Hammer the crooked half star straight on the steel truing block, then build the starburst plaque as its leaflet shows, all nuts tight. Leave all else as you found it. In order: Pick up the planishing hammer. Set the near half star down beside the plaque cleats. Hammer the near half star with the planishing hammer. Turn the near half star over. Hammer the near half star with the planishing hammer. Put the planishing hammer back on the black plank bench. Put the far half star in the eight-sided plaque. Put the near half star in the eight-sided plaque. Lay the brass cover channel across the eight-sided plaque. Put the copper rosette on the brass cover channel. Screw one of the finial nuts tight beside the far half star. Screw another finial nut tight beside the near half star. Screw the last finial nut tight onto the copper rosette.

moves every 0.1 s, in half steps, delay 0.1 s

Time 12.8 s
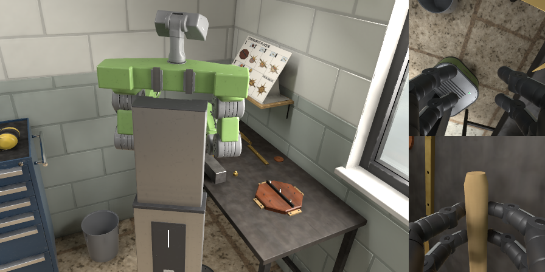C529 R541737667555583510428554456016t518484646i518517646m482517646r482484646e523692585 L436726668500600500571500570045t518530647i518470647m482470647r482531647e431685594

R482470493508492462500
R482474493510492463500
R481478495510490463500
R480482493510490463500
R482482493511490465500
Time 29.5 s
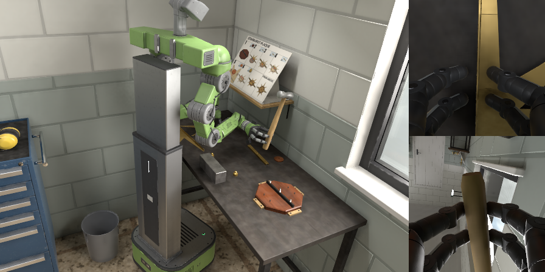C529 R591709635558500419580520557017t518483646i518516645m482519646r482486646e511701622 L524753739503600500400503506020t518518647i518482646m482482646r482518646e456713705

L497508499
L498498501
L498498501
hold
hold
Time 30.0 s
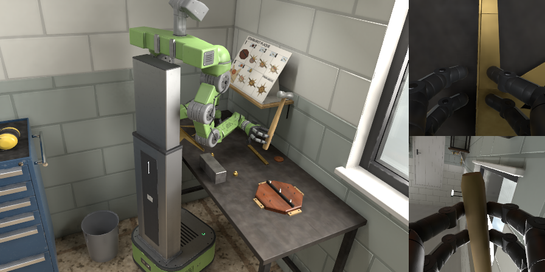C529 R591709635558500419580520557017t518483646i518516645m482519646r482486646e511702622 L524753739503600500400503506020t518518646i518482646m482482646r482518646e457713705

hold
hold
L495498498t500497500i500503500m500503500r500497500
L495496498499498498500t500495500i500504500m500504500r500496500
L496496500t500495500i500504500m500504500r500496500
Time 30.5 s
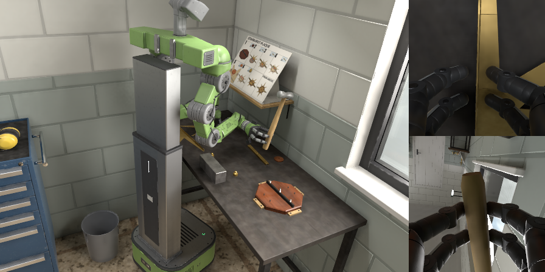C529 R591709635558500419580520557017t518483646i518516645m482519646r482486646e511701622 L524753739503600500400503506017t518516646i518483646m482483646r482517646e456713705

Lt500495500i500504500m500504500r500496500
Lt500495500i500504500m500504500r500496500
Lt500495500i500505500m500504500r500496500
Lt500495500i500505500m500505500r500496500
L497498499t500495500i500505500m500505500r500495500
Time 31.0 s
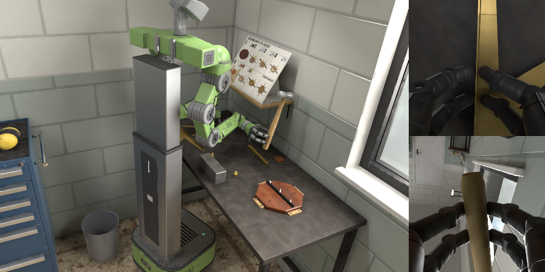C529 R591709635558500419580520557017t518483646i518516645m482519646r482486646e511701622 L523753739504600500400504505003t518508647i518489646m482489646r482511646e456713704

L497488499t500499500i500505500m500505500r500495500
L497478499t500501500i500501500m500500499r500495500
L494468496t500492496i500511495m500511495r500491496
L489462494t500478488i500528482m500528483r500474483
L484460494t500468478i500541467m500541468r500461468
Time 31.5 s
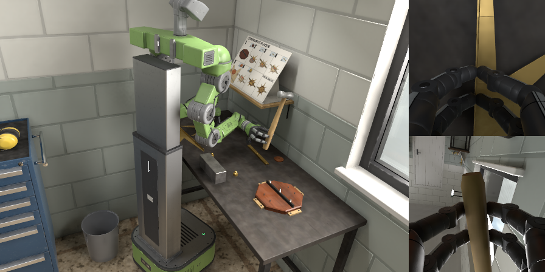C529 R591709635558500419580520557017t518483646i518516645m482519646r482486646e511701622 L523748738504600500400504505000t518505646i518494646m482493646r482505646e456712705

L484458494t500467476i500544463m500543464r500459464
L484454494i500543464
L484450494
L484450494
Rt500534480i500456472 L483452492501500502500t500471479i500540468m500539469r500462469
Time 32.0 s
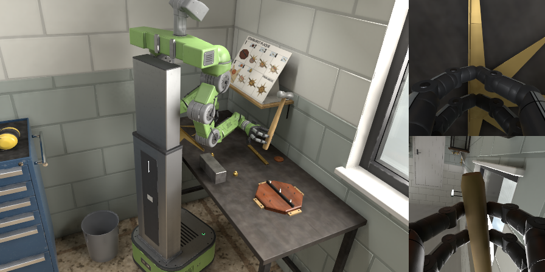C529 R591709635558500419580520557017t518483646i518516645m482519646r482486646e511701622 L520738737504600500400504505000t518503645i518494645m482495645r482504645e455705704

L475462487501500508500t500477484i500533476m500532477r500469477
L464472483501500513500t500483489i500525484m500524484r500477485
L458480479501500517500t500490494i500516491m500515491r500487491
L458484479499500518500t500497498i500506497m500505497r500496497
L472492486498500512500t500502499i500500499m500499500r500502500
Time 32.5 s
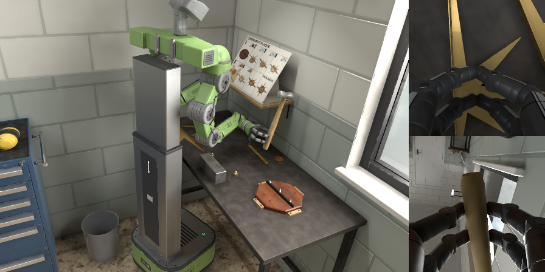C529 R591709635558500419580520557017t518483646i518516646m482519646r482486646e511702622 L511729732493600501400493505000t518504645i518494645m482495644r482505645e450692701

L487496495500500504500m500498500r500502500
Lm500499500
Li500501500
Lt500506501i500495502m500495502r500505502
Lt500503501i500498502m500498502r500502502
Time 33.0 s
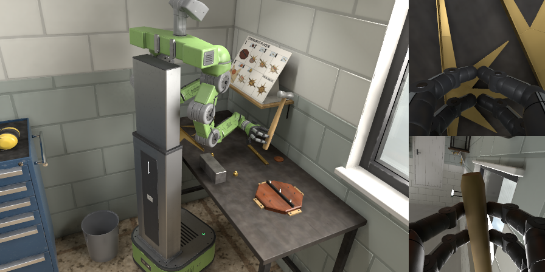C529 R591709635558500419580520557017t518483646i518516646m482519646r482486646e511701622 L509728731490599500401490505000t518507645i518492645m482493645r482508645e448687700

Lt500502501i500500501m500500501r500500501
hold
Lt500499501i500503500m500503500r500497500
L506510504500500496500t500508500i500491500m500491500r500508500
L523526512501500491500t500511500i500487500m500487500r500512500e509524505
L534540518501500487500m500489500
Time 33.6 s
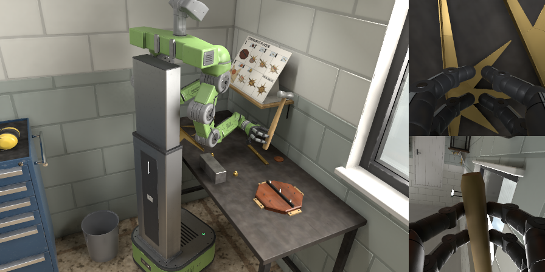C529 R591709635558500419580520557017t518483646i518516646m482519646r482486646e511701622 L509729732491600500401491505006t518512646i518490647m482490646r482510646e448688700

Re500500500 L537544521501500482500i500494500e511536506
L535542520500500485500r500502500
L530542515500500489500
L525542513501500491500t500499500i500501500
L520540511
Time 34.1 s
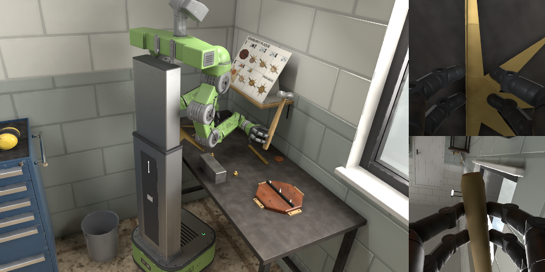C529 R591709635558500419580520557017t518483646i518516646m482519646r482486646e511702622 L520741737502600500400502505026t518521646i518479647m482480646r482521646e452697702

L515538509
L509534505
L503532501
L500530500
L498522501
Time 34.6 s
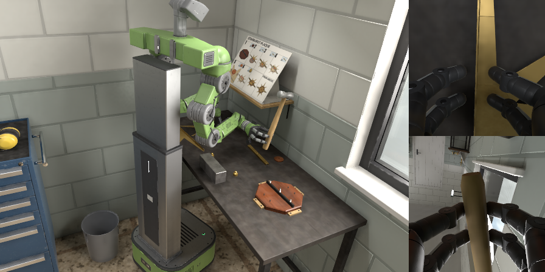C529 R591709635558500419580520557017t518483646i518516646m482519646r482486646e511702622 L523751738503600500400503505024t518520646i518480647m482480646r482521646e454701703

hold
L496502500
hold
hold
L499498498t500496500i500505500m500505500r500496500
hold
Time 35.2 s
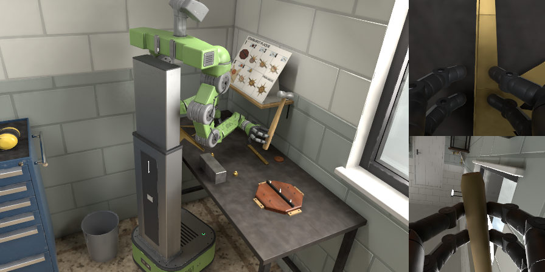C529 R591709635558500419580520557017t518483646i518516646m482519646r482486646e511702622 L523753739504600501400504505024t518520646i518480647m482480646r482521646e453702703

Lt500496500i500505500m500505500r500496500
L497498499t500496500i500505500m500505500r500496500
Lt500496500i500505500m500505500r500496500
Lt500496500i500505500m500505500r500496500
L497500499t500496500i500505500m500505500r500496500
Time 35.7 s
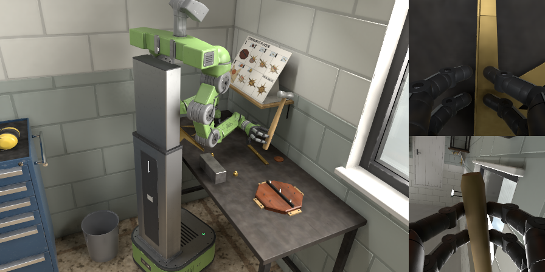C529 R591709635558500419580520557017t518483646i518516646m482519646r482486646e511702622 L523753738504600501400504505010t518513646i518488647m482487647r482515646e453702703

Ri499457472m499450460r499540473 L497502499t500496500i500505500m500505500r500496500
Lt500496500i500505500m500505500r500495500
Lt500496501i500500499m500501500r500495500
Lt500496500i500500499r500495500
Lt500499500i500504499m500503499r500499500
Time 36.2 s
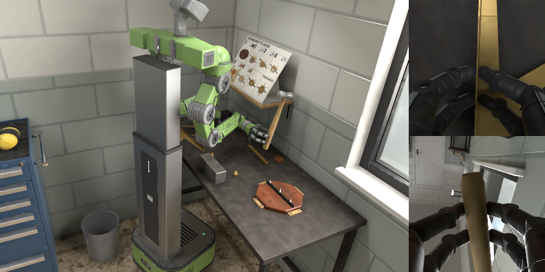C529 R591709635558500419580520557017t518483646i518516646m482519646r482486646e511702622 L524753738504600501400504505000t518508647i518492647m482492647r482508647e453702703

Lt500488493i500523489m500523489r500482490
Lt500476484i500539473m500539473r500466475
Lt500468476i500546461m500546461r500457463
Lm500544462r500458464
Rt501535480i499457473m499450461r499540474 L497492499i500544463r500459465
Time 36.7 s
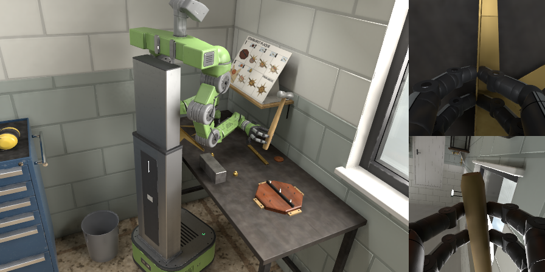C529 R591709635558500419580520557017t518483646i518516646m482519646r482486646e511702622 L523753738504600500400504505000t518505646i518495646m482495646r482505645e453702703

Ri499457473m499450461r499540474 L497484499
Ri499457472m499450460r499540473 L497474499
Ri499457472m499450460r499540473 L492466497
Ri499457472m499450460r499540473 L488460497
Ri499457472m499450460r499540473 L484456494
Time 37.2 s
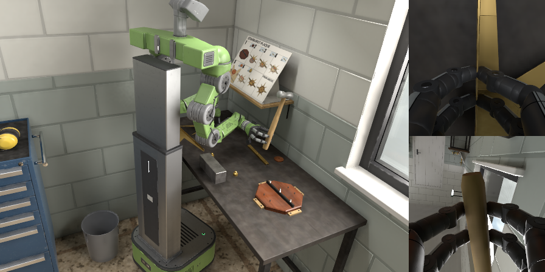C529 R591709635558500419580520557017t518483646i518516646m482519646r482486646e511702622 L523749738504600500400504505000t518505645i518495646m482495646r482505645e453701703

Ri499457472m499450460r499540473 L486452493
Ri499457472m499450460r499540473 L485450491
Ri499457472m499450460r499540473 L483450492
Ri499457472m499450460r499540473 L484448494
Ri499457472m499450460r499540473 L481454491502500506500i500542465m500543464r500458465
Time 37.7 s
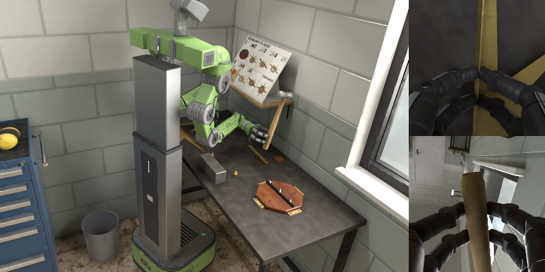C529 R591709635558500419580520557017t518483646i518516646m482519646r482486646e511702622 L520737736505600500400505505000t518506646i518496645m482495646r482506645e451697702

Ri499457472m499450460r499540473 L475462487502500510500
Ri499457472m499450460r499540473e500502500 L464472481501498517500e491452493
Ri499457472m499450460r499540473 L458478479501498522500
Ri499457472m499450460r499540473 L464486483502500519500
Ri499457472m499450460r499540473 L481494491
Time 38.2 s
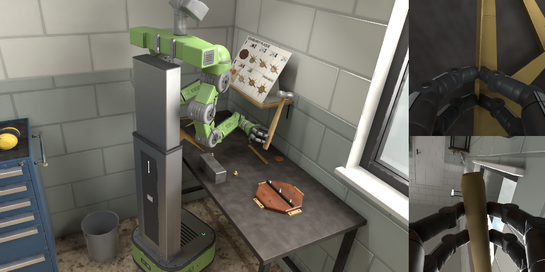C529 R591709635558500419580520557017t518483646i518516646m482519646r482486646e511702622 L513729733497600500400497505000t518506646i518496645m482495645r482506646e449687701

Ri499457472m499450460r499540473
Ri499457473m499450461r499540474 L497498499501500502500
Ri499457472m499450460r499540473 Lt500468476i500542466r500457463
Ri499457472m499450460r499540473
Ri499457472m499450460r499540473 L497496499503500501500 B498499498
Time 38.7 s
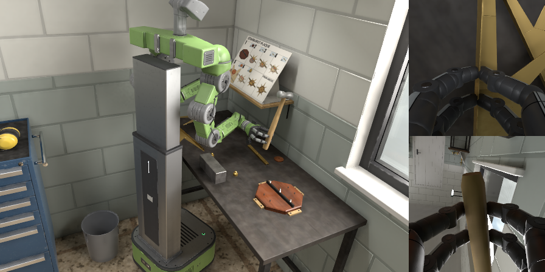C529 R591709635558500419580520557017t518483646i518516646m482519646r482486646e511702622 L510728732491600500401491505000t518506646i518496645m482495646r482506646e448685700

Ri499457473m499450461r499540474 B493496493
Ri499457473m499450461r499540474 B484492486
Ri499457473m499450461r499540474 L498496494503500501500 B475487479
Ri499457473m499450461r499540474 B467483472
Ri499457473m499450461r499540474 B459479465
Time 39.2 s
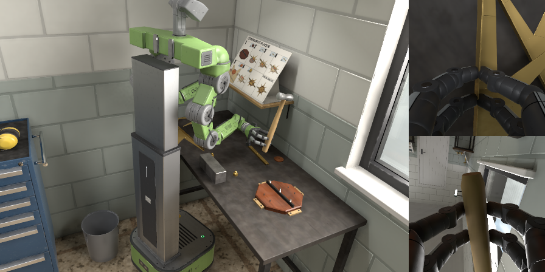C529 R588709625555500417582520554017t518483646i518516646m482519646r482486646e508702614 L511728725490600500401490509000t518506645i518496645m482495646r482506646e448685695

Ri499457472m499450460r499540473 Li500542467 B453476458
Ri499457472m499450460r499540473 B448473454
Ri499457473m499450460r499540473 B443471450
B438470447
B437469445
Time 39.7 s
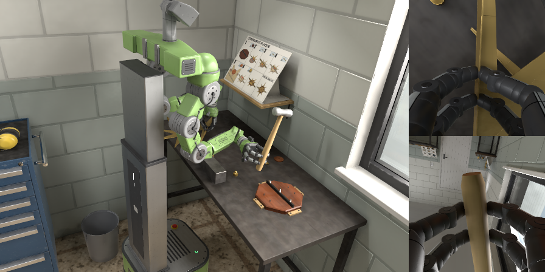C529 R574709579542500409589520541017t518483646i518516646m482519646r482486646e493702581 L513728690490599502403490524000t518506645i518496645m482495646r482506646e446685670

B436469444
B436469444
B436469445
B440470447
Lt500467476i500541468m500542465r500457462 B444472451
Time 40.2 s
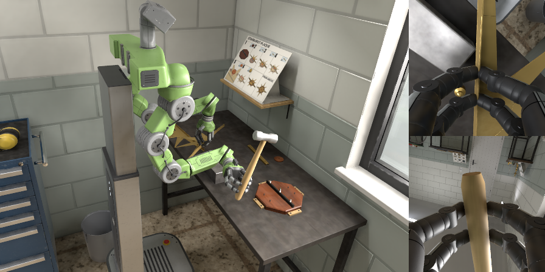C529 R547709529525500403595520524017t518483646i518516646m482519646r482486646e465702543 L507728649491599504409490541000t518506645i518496645m482495646r482506646e437685640

B449475456
B455477461
B462481466
B470484473
B478489481
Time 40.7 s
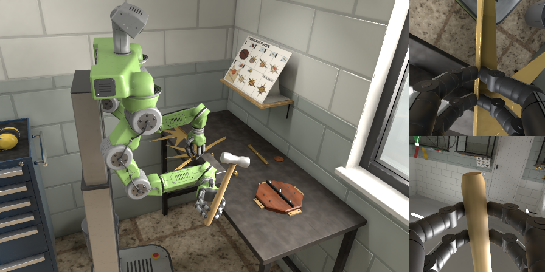C529 R513709487507500400598519507017t519483646i518516646m482519646r482486646e439702518 L495728612492600506418490556000t518506646i518496645m482495646r482506646e426685618

L502500504 B486493488
hold
hold
hold
hold
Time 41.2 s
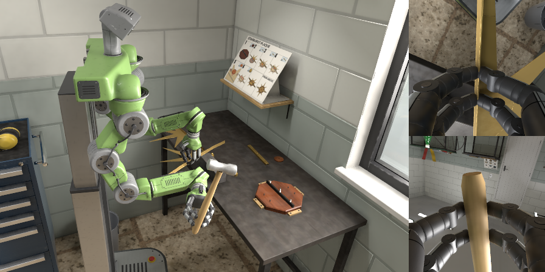C529 R504709479503500400598519503017t519483646i518516646m482519646r482486646e431702512 L491728604492600506420490559000t518506645i518496645m482495646r482506646e422685613

hold
hold
Lt500467475i500541469
hold
hold
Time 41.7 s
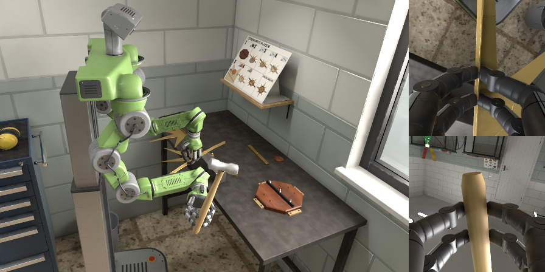C529 R505709479503500400598520503017t519483646i518516646m482519646r482486646e431702513 L491728604492599506420490559000t518506645i518496645m482495646r482506646e423685613

L501496497502504499500
L508490479504520500500
R496496500 L519486459506538499500
L525482452508546499500
L525482452508548499500
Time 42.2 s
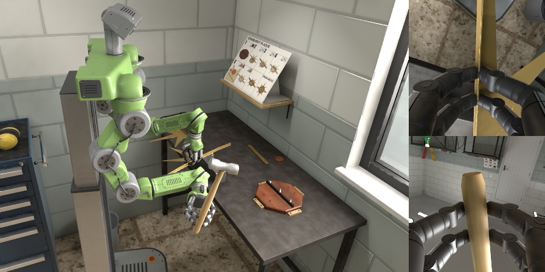C529 R505709479503500400598520503017t519483646i518516646m482519646r482486646e431702513 L494727600493599509429489569000t518506645i518495645m482495646r482506646e425684612

L524482455508548499500
L525482457508550499500
L527482462507548497500
L531484465506548498500e527498482
Re500502500 L533486471506548499500i500541470r500456461e533504480
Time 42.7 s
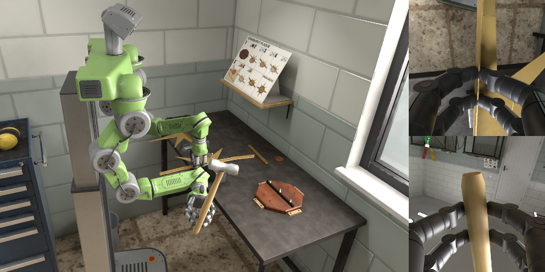C529 R505709479503500400598520503017t519483646i518516646m482519646r482486646e431702512 L501723588499598517465483592000t518506645i518495645m482495646r482506646e433680607

L537486475507548501500
L543486479507548501500
L544488481506548504500
L546488485505548502500
L549488488505548502500
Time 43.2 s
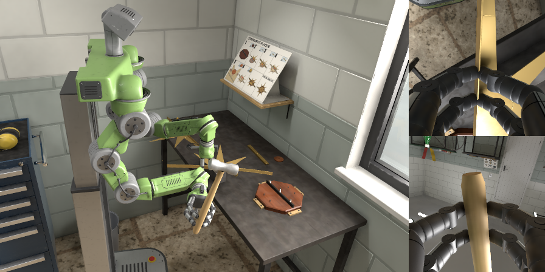C529 R505709479503500400598520503017t519483646i518516646m482519646r482486646e431702512 L512721582504598522508478597000t518506645i518495645m482495646r482506646e443678602

L553494486505548502500
L558500484505548502500
L567512478503546503500
L577522471503544503500
L585534466502542504500
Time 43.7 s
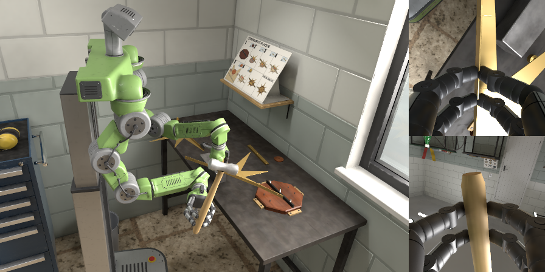C529 R505709479503500400598520503017t519483646i518516646m482519646r482486646e431702512 L528721577508597524549475583000t518506645i518495645m482495646r482506646e455675596

L590544461502542504500
L591548459502540504500
L587544459499538503500
L554524475497526499500i500540471
L518506492
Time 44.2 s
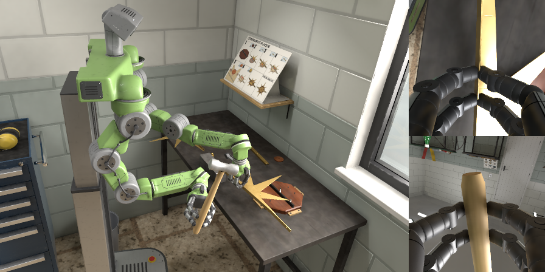C529 R505709479504500400598520504017t519483646i518516646m482519646r482486646e431702512 L552733567509597523578479559000t518506645i518495645m482495646r482506646e476671586

hold
hold
hold
hold
L503498501497500497500
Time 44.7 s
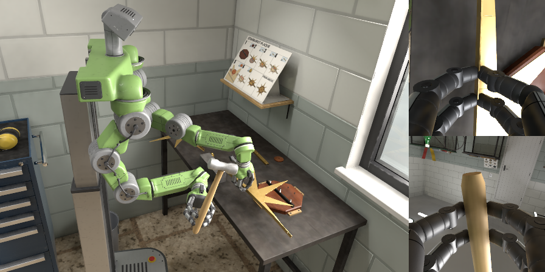C529 R504709479503500400598519503017t519483646i518516646m482519646r482486646e431702512 L554735565511597522581478555000t518506645i518495645m482495646r482506646e477670585

hold
hold
Rt500535479i499457474m499450461r499541473
L496494502
hold
